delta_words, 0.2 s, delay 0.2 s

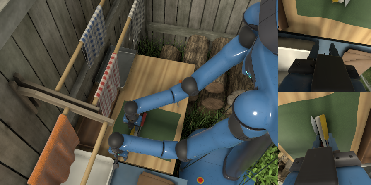R -95 1364 623, -1 100 0, -96 -1 28, 28. L -158 1346 447, 0 100 0, 96 0 -28, 37. Base. Camera 1423, -4 85 53, 100 5 0

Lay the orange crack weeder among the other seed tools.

R right 1 up 5 away 2 tipaway 0 L right 0 B500500500
